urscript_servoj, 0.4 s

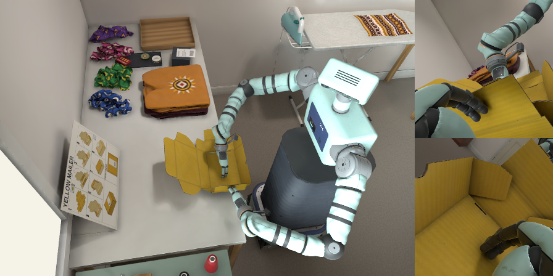R joints 63 36 -62 85 102 -63 -18, 491 -12 14, 0 1 -100, 8 100 1, 64, tips 13 0 104, 18 77 105, 3 77 104. L joints 35 60 -32 96 138 -60 -33, 475 179 95, -9 -52 -85, -44 79 -43, 63, tips 13 -1 104, 18 -77 105, 3 -77 105. Torso joints 229. Base. Camera 754 754 1368, -13 -57 -81, -99 16 4
servoj([1.1050, 0.6247, -1.0821, 1.4920, 1.7835, -1.0931, -0.3087]) # right
rq_move(51) # right
set_thumb([0.013, 0.000, 0.104]) # right
set_index([0.018, 0.077, 0.105]) # right
set_middle([0.003, 0.077, 0.104]) # right
servoj([0.6178, 1.0431, -0.5560, 1.6794, 2.4154, -1.0525, -0.5818]) # left
rq_move(55) # left
set_thumb([0.013, -0.001, 0.104]) # left
set_index([0.018, -0.077, 0.105]) # left
set_middle([0.003, -0.077, 0.105]) # left
set_torso([0.229])
set_base([0.000, 0.000, 0.0000])

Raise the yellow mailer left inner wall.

servoj([1.0865, 0.6190, -1.0798, 1.4789, 1.7800, -1.0798, -0.3357]) # right
rq_move(57) # right
set_thumb([0.013, 0.002, 0.105]) # right
set_index([0.018, 0.076, 0.105]) # right
set_middle([0.003, 0.077, 0.106]) # right
servoj([0.8094, 0.8944, -0.5864, 1.5016, 2.4816, -1.3954, -0.8287]) # left
rq_move(54) # left
set_index([0.018, -0.078, 0.105]) # left
set_base([0.000, 0.000, -0.0002])
